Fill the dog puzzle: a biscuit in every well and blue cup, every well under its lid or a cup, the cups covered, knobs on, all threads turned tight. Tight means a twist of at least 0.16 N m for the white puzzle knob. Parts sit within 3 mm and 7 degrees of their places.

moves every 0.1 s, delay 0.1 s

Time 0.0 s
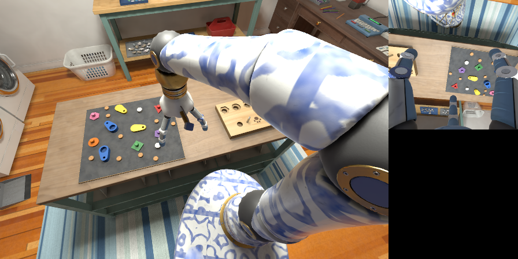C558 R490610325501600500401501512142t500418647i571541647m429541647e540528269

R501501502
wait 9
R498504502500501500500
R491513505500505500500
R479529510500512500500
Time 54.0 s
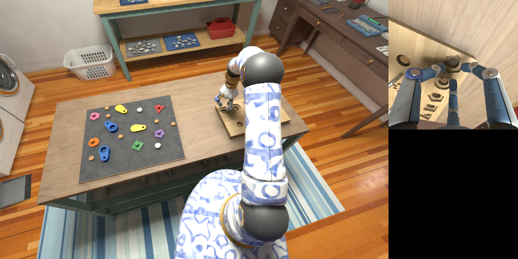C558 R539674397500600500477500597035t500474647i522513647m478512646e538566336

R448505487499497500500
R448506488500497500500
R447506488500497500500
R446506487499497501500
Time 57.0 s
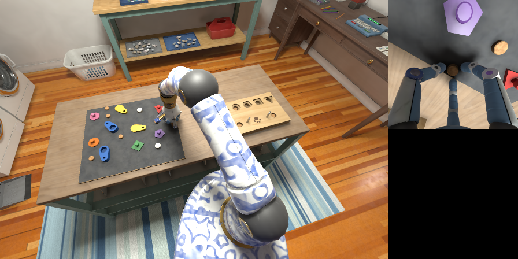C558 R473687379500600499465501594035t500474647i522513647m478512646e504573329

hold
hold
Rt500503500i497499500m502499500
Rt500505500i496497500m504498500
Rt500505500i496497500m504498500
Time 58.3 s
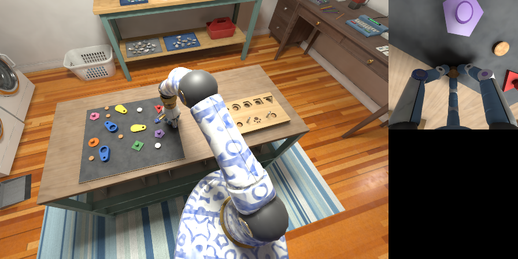C558 R473687379500600500465500594019t500483646i515509646m484509646e504574330

Rm507496497
hold
hold
R501492502
R506483504500499500500
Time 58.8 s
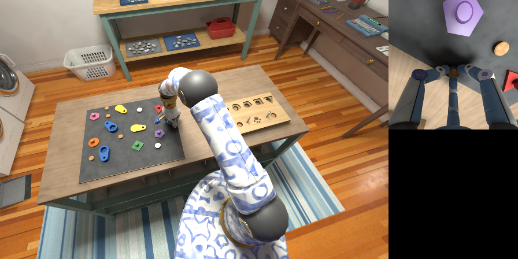C558 R473687379500600500465500594019t500483646i515509646m484509646e504573329

R520480508500498500500
R534482512500496500500
R545488515500496500500
R550493517499496500500
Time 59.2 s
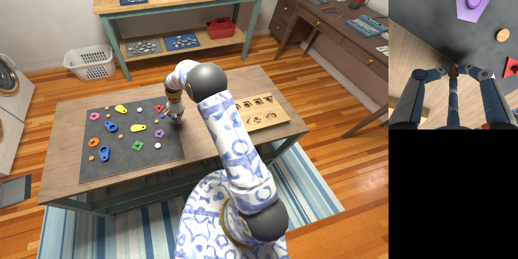C558 R484678382500600500461500592019t500483646i515509646m484509646e513566329

R551496518499495499500
R551498518500495499500
R551499517500495500500
R551500518500495500500
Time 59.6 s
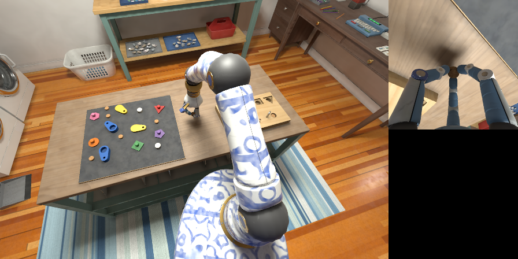C558 R503676388500600500456500590019t500483646i515509646m484509646e522565332

R551500518500495499500
R552500518500495499500
R552500518500495499500
R552501518500496499500
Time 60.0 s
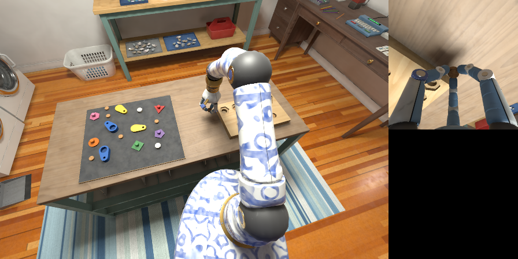C558 R529675395500600500448500586019t500483646i515509646m484509646e538567336

R551501518500496500500
R551501518500495500500
R552501518500495499500
R552501518501495499500
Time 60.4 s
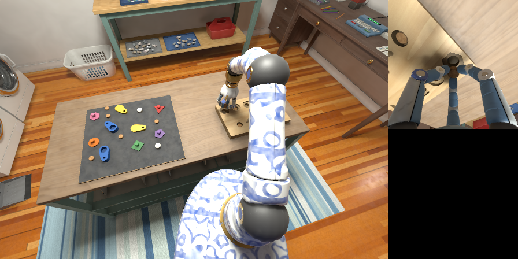C558 R548675401500600499443501582019t500483646i515509646m484509646e547570338

R552502518501495500500i493495497
R550502518500495500500
R541501516500496500500
R531501513
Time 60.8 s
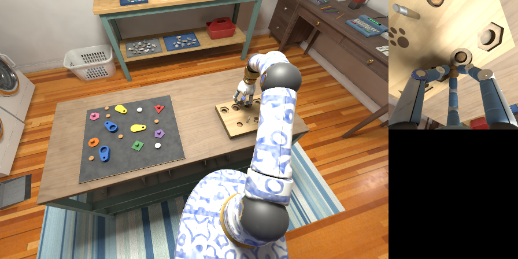C558 R572675408500600499436501577019t500483646i516509646m484509646e561581341

R518501509501499499500
R507502506
hold
hold
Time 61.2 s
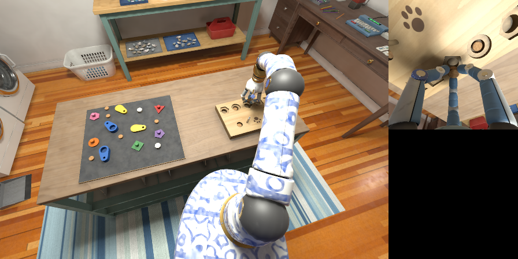C558 R579675410501600500435500576019t500483646i516509646m484509646e563583342

R501505504
R502509503
R502512503
R502513503
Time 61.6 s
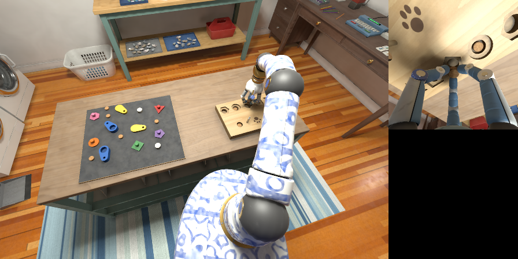C558 R579677410501600500435500576019t500483646i516509646m484509646e563584342

R501511504
R501508504
R501505504
R501503504
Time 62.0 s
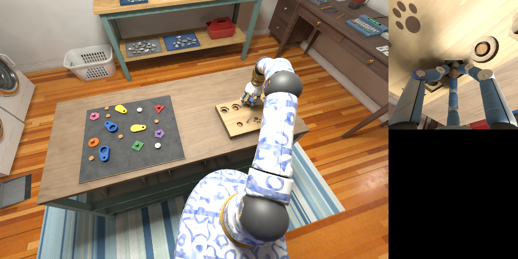C558 R579681409501600500435500576019t500483646i516509646m484509646e564585342

hold
hold
Rt500503499i496497498m504498498
Rt500499500i499500500m501500500
Ri501501500m499500500
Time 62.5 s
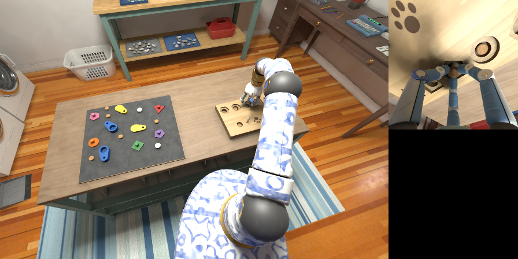C558 R579681409501600500435500576020t500483646i516509647m484509646e564585343

Rt500499500i501501500m498501500
Rt500498500i502501500m498501500
Rt500497500i502501500m498501500
Rt500497500i503501500m498501500
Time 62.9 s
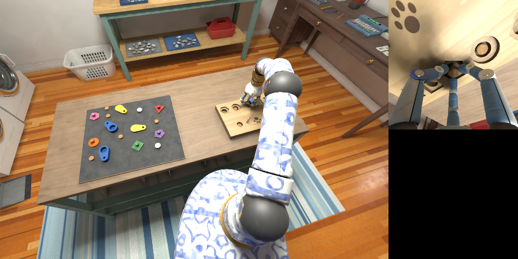C558 R579681409501600500435500576025t500480647i518510647m482510646e564585343

Rt500497500i502501500
hold
hold
R501500504
R501496504
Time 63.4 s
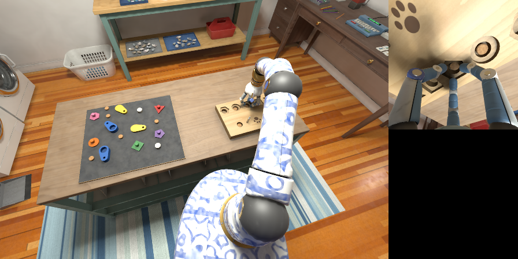C558 R579681409501600500435500576030t500477647i520511647m480511646e564585342

R501492504m499500500
R501491504
R501493504
hold
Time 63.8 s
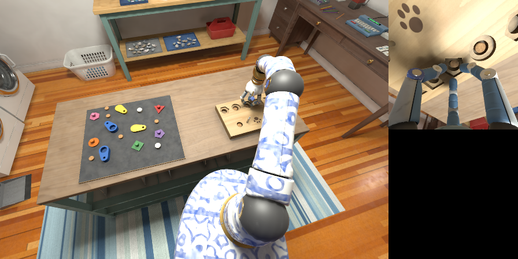C558 R579677409501600500435500576030t500477647i520511647m480511646e563583342

hold
hold
hold
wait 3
R496504515500507501500t500494500i505503500m496503500
